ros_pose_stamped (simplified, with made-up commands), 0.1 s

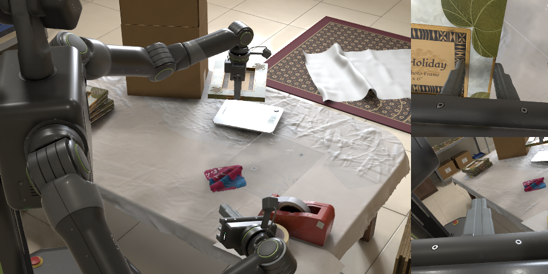R 421 -234 344, -28 94 -17, 93 23 -28, 0. L 606 543 163, -3 0 -100, -27 -96 1, 38. Camera 221 -1307 1287, 12 81 -57, 99 -16 -2
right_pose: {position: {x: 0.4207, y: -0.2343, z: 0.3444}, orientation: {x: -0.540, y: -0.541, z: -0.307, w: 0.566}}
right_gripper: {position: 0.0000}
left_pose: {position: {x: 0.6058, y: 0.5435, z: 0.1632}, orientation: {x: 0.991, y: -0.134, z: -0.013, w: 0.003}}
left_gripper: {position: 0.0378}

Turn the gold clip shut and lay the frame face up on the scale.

right_pose: {position: {x: 0.4203, y: -0.2346, z: 0.3246}, orientation: {x: -0.540, y: -0.541, z: -0.308, w: 0.567}}
left_pose: {position: {x: 0.6056, y: 0.5436, z: 0.1441}, orientation: {x: 0.991, y: -0.135, z: -0.013, w: 0.000}}
left_gripper: {position: 0.0278}
